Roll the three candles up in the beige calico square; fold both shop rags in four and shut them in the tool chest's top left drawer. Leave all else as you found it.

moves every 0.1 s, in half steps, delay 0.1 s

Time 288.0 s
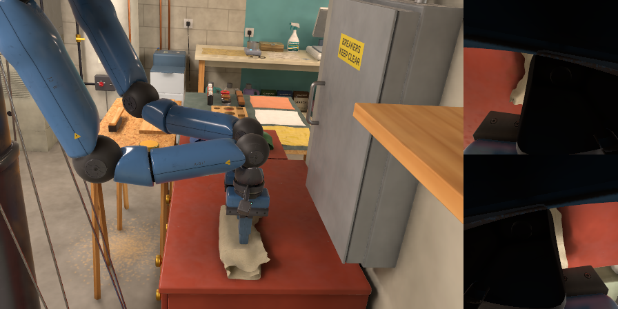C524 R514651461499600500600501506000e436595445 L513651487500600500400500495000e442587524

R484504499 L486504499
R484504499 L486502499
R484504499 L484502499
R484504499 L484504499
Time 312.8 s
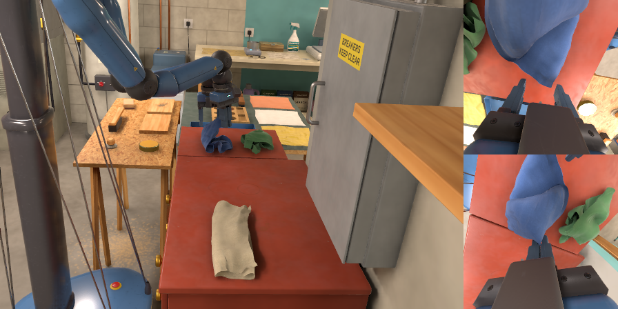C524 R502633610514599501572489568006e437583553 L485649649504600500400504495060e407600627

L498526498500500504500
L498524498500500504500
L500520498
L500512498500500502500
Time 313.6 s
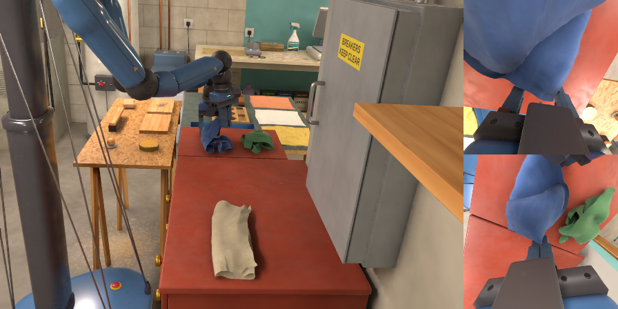C524 R502633610514599501572489568006e437583553 L485656648500600500400500495060e408599627

hold
L500500500500500500489
L498500500
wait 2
L500498500500500500488
L498498500
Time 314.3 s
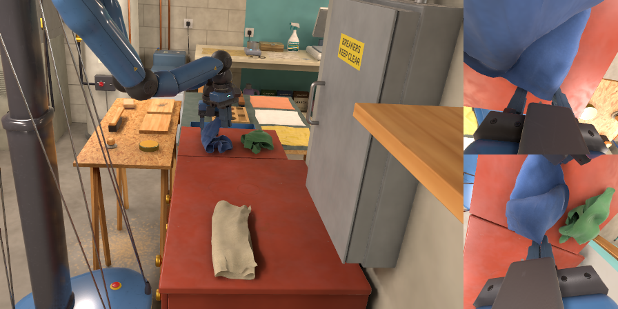C524 R502633610514599501572489568006e437583553 L485656648500600500400500495049e408599627

hold
hold
L500500500500500500488
L498500500
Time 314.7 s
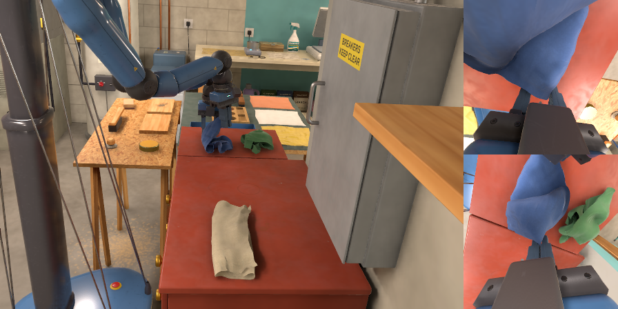C524 R502633610514599501572489568006e437583553 L485656648500600500400500495030e408599627

hold
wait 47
L500500498500500500490
L498500498500500500490
L498498500500500500490
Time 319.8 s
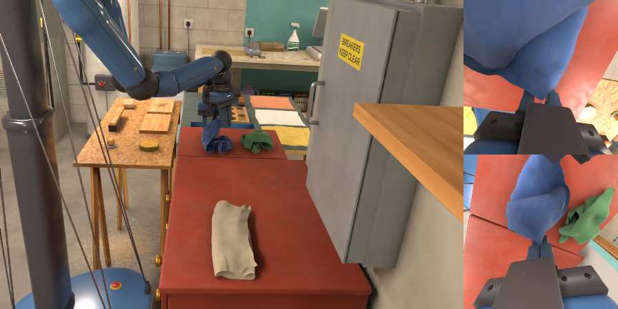C524 R502633610514599501572489568006e437583553 L484656648500600500400500495025e407600627

L498498500
hold
L500500500500500500497
L500500500
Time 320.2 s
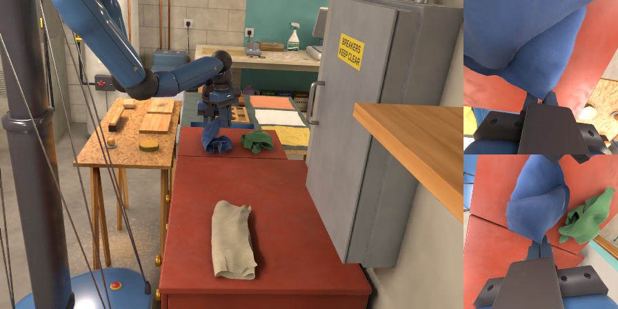C524 R502633610514599501572489568006e437583553 L484656648500600500400500495015e407600627

hold
L500500500500500500494
L498500500500500500494
hold
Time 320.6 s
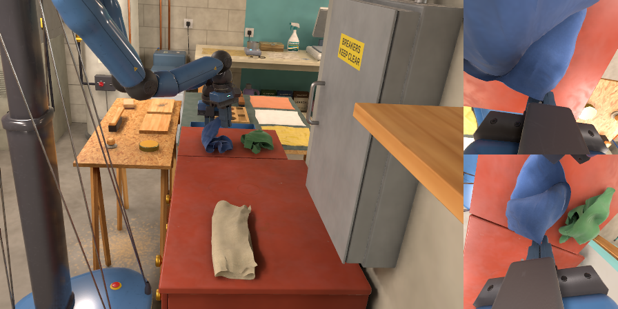C524 R502633609514599501572489568006e437583553 L484656648500600500400500495007e407600627

hold
hold
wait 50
R498496496500504498500 L500492498500500498500
R497492492502508498500 L502480498500500496500
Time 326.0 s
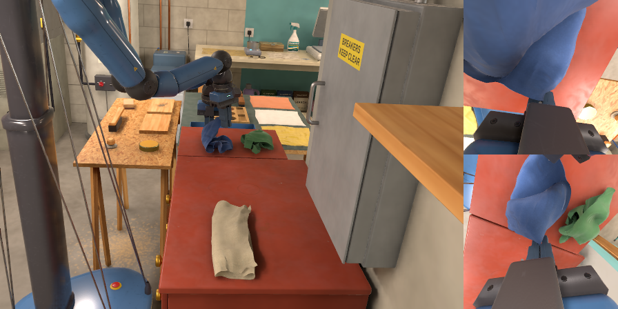C524 R502633609514599501572489568006e437583553 L484656648500600500400500495006e407600627

R495488488504514496500 L506462498501500492500
R493482482504520494500 L508446497501500490500
R488476475506526494500 L510434493501500486500
R488470471507528491500 L511426491501500484500
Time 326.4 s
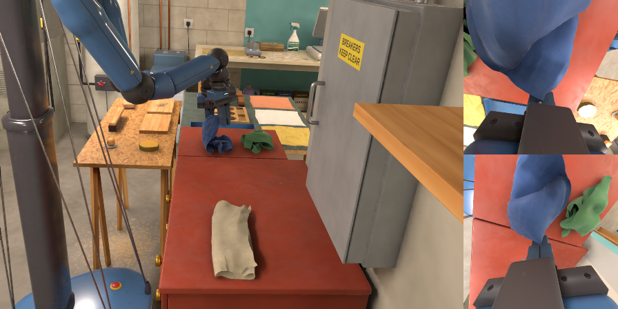C524 R500630606518598501580485558006e434586551 L486646648507600500400507495006e406600627

R489466465507528489500 L511424485501500482500
R491460461507528487500 L512426477501500480500
R493456456509528485500 L512428469501500480500
R493452454509526485500 L510428465501500480500
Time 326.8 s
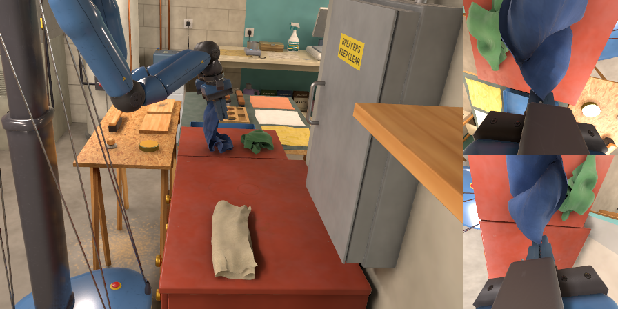C524 R498620597528596503589472536006e427592543 L488628643524597501403524495006e403600626

R492452450509524483500 L509428463501500480500
R494452450509524483500 L509430461500500478500
R494452450509524485500 L509432461500500478500
R494452448509524485500 L509434459501500480500
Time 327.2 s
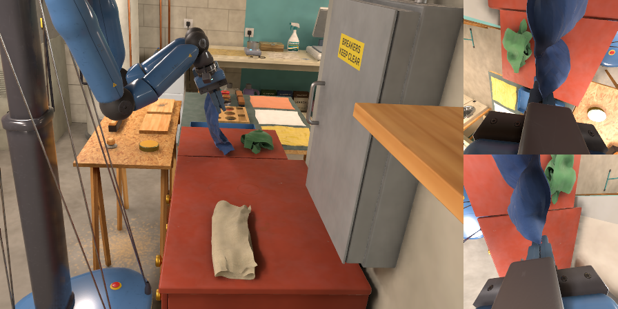C524 R496609586540591504590460517006e422595537 L490612634539592502408539495006e401601624

R498458442507518485500 L511442451501500482500
R499464436505512488500 L510452443501500484500
R501468428503508488500 L507460435501500488500
R504472421501504490500 L507468427501500490500
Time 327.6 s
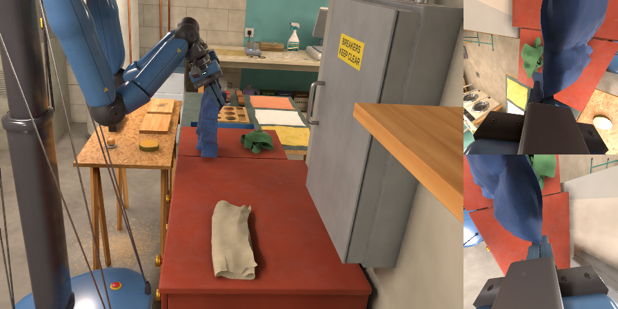C524 R496601574549587503587451506006e418597532 L492602624549587503413549495006e401601623

R504474419499502490500 L507474423499502490500
R504474419499500490500 L507476423499502490500
R504474419499500490500 L507474425501500490500
R504474421499500490500 L507472425499500490500
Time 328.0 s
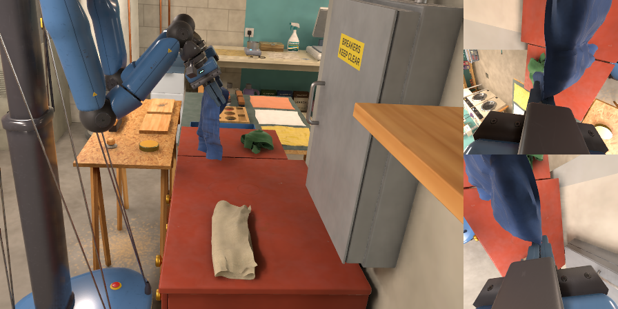C524 R497596556556583503583444505006e413599525 L494596607555583503417556496006e403600621

R506474421499500490500 L507474423499500490500
R504476421499500490500 L507476425499500490500
R503478428499502492500 L505478433499500492500
R504480440499502492500 L504480444499502492500
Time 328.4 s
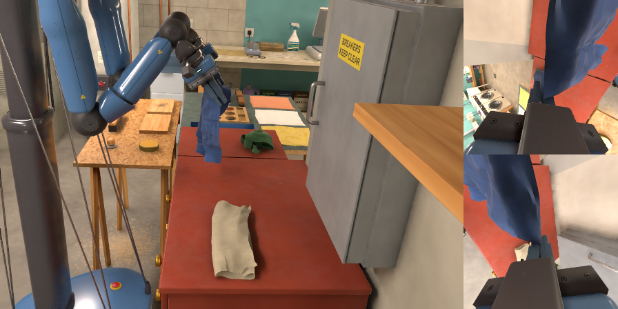C524 R498590539561579504579439505006e409600519 L495590591561579503421562495006e407599616

R503486458500500494500 L503486460
R502492476500500496500 L502490476500500498500
R501496490 L499496490
hold
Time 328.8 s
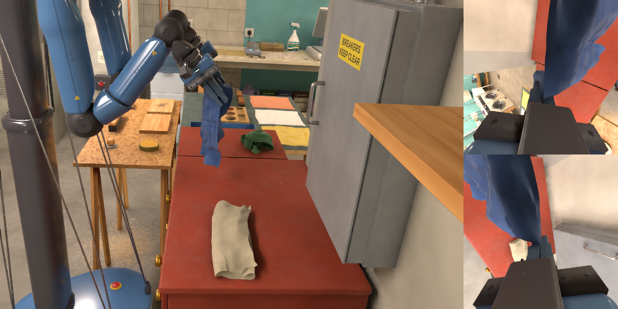C524 R499587530564576503576435504006e407601517 L496587583564577503423564496006e410598612

hold
hold
L500498500
hold
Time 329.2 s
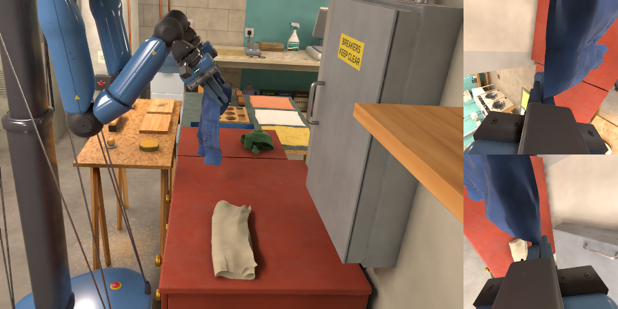C524 R499587531564576503576435504006e407601517 L496588583564577503423564496006e410598611

hold
L500500500500500498500
hold
hold
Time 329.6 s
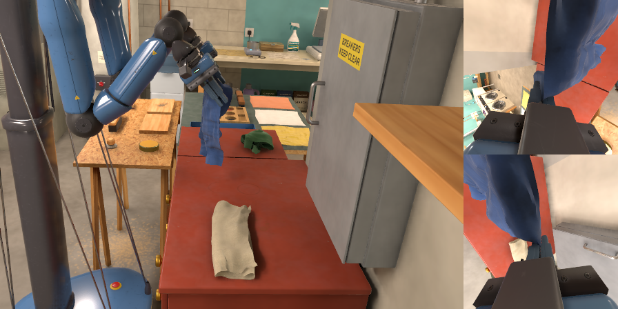C524 R499587530564576503576435504006e407601517 L496587583564576503424564496006e410598611

hold
hold
hold
R500500498 L500500502
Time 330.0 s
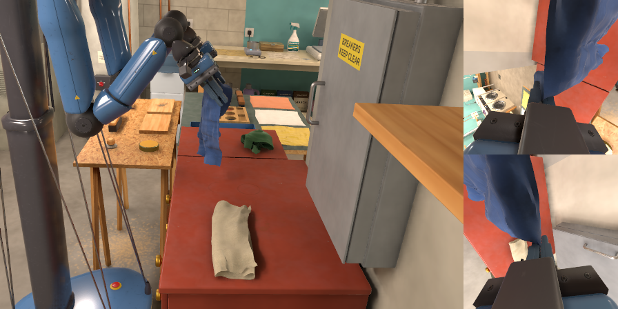C524 R499587531564576503576435504006e407601517 L496587583564576503424565496006e410598612

hold
R500500496 L498498506
R500498494 L499498508
R499498492 L499500508
